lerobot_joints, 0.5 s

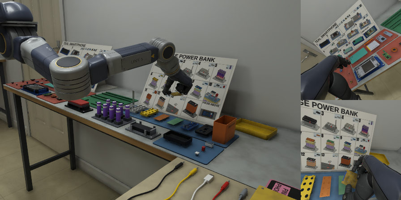R joints 87 77 -75 74 87 -60 15, 510 -523 132, 17 35 -92, 90 -43 0, 23, tips 17 20 107, 17 72 108, 6 45 64, -10 43 57, -22 41 52. L joints -76 -67 146 125 93 -112 8, 268 397 234, 0 -1 -100, -100 0 0, 96, tips 15 12 123, 21 -106 124, 4 -106 125, -13 -107 122, -28 -104 102. Torso joints 525. Base. Camera -256 -1035 385, 74 61 -29, 64 -76 3
{"right_j1.pos": 86.7, "right_j2.pos": 77.4, "right_j3.pos": -75.1, "right_j4.pos": 74.1, "right_j5.pos": 87.2, "right_j6.pos": -59.7, "right_j7.pos": 15.2, "right_grip.pos": 24, "right_thumb_x.pos": 16.7, "right_thumb_y.pos": 20.3, "right_thumb_z.pos": 106.7, "right_index_x.pos": 16.8, "right_index_y.pos": 72.3, "right_index_z.pos": 107.9, "right_middle_x.pos": 6.0, "right_middle_y.pos": 44.8, "right_middle_z.pos": 64.4, "right_ring_x.pos": -10.1, "right_ring_y.pos": 42.8, "right_ring_z.pos": 57.0, "right_little_x.pos": -21.6, "right_little_y.pos": 40.9, "right_little_z.pos": 52.0, "left_j1.pos": -75.6, "left_j2.pos": -66.5, "left_j3.pos": 146.0, "left_j4.pos": 125.0, "left_j5.pos": 92.7, "left_j6.pos": -112.0, "left_j7.pos": 8.5, "left_grip.pos": 100, "left_thumb_x.pos": 15.0, "left_thumb_y.pos": 12.0, "left_thumb_z.pos": 123.1, "left_index_x.pos": 21.1, "left_index_y.pos": -105.7, "left_index_z.pos": 124.2, "left_middle_x.pos": 4.0, "left_middle_y.pos": -106.2, "left_middle_z.pos": 125.3, "left_ring_x.pos": -12.6, "left_ring_y.pos": -106.9, "left_ring_z.pos": 121.5, "left_little_x.pos": -28.2, "left_little_y.pos": -104.4, "left_little_z.pos": 102.2, "t1.pos": 525.0, "forward.pos": 0.0, "left.pos": 0.0, "turn_left.pos": 0.0}

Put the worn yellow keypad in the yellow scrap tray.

{"right_j1.pos": 86.7, "right_j2.pos": 77.4, "right_j3.pos": -75.1, "right_j4.pos": 74.1, "right_j5.pos": 87.2, "right_j6.pos": -59.8, "right_j7.pos": 15.2, "right_grip.pos": 8, "right_thumb_x.pos": 16.6, "right_thumb_y.pos": 24.2, "right_thumb_z.pos": 105.5, "right_index_x.pos": 17.2, "right_index_y.pos": 68.1, "right_index_z.pos": 106.7, "right_middle_x.pos": 6.0, "right_middle_y.pos": 44.9, "right_middle_z.pos": 64.5, "right_ring_x.pos": -10.2, "right_ring_y.pos": 43.0, "right_ring_z.pos": 56.8, "right_little_x.pos": -21.0, "right_little_y.pos": 40.5, "right_little_z.pos": 52.3, "left_j1.pos": -75.6, "left_j2.pos": -66.5, "left_j3.pos": 146.0, "left_j4.pos": 125.1, "left_j5.pos": 92.7, "left_j6.pos": -112.0, "left_j7.pos": 8.5, "left_grip.pos": 100, "left_thumb_x.pos": 15.0, "left_thumb_y.pos": 12.0, "left_thumb_z.pos": 123.1, "left_index_x.pos": 21.1, "left_index_y.pos": -105.7, "left_index_z.pos": 124.2, "left_middle_x.pos": 4.0, "left_middle_y.pos": -106.2, "left_middle_z.pos": 125.3, "left_ring_x.pos": -12.5, "left_ring_y.pos": -106.9, "left_ring_z.pos": 121.5, "left_little_x.pos": -28.2, "left_little_y.pos": -104.4, "left_little_z.pos": 102.2, "t1.pos": 525.0, "forward.pos": -0.1, "left.pos": -119.0, "turn_left.pos": 0.1}
